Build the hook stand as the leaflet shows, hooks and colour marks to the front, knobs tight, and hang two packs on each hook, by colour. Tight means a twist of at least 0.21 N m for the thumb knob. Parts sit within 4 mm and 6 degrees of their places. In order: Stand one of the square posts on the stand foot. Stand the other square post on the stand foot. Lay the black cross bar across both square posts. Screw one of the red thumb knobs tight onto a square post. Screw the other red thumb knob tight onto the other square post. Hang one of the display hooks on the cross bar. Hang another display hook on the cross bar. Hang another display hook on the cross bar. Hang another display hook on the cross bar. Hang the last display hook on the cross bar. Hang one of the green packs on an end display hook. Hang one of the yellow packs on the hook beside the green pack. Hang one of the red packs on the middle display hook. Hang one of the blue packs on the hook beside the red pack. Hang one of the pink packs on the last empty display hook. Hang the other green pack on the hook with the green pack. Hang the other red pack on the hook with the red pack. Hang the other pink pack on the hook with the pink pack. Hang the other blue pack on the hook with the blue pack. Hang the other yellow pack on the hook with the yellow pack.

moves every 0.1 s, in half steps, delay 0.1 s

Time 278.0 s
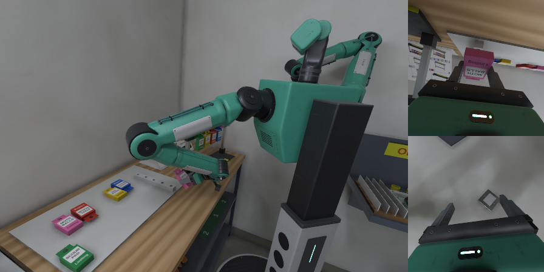C518 R656514543569557544433574508110e705447520 L490626461425552540455503411055e459554394

L586490577513504520500e631656456
L583490576512504519500e647640466
L582488574512504519500e654622480
L581488577513504520500e643608506
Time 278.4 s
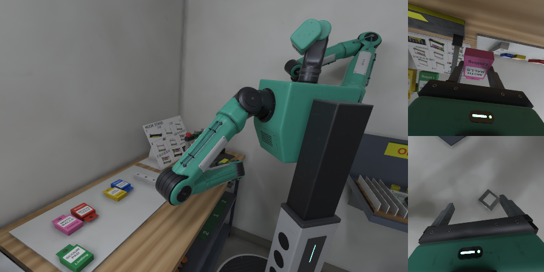C518 R656514543569557544433574508110e705447520 L510624481418536545453503412055e495595385

L578490579510504519500e612590541
L578488583510504519500e589578566
L574486585512504519500e577566577
L571486584511504517500e570558581
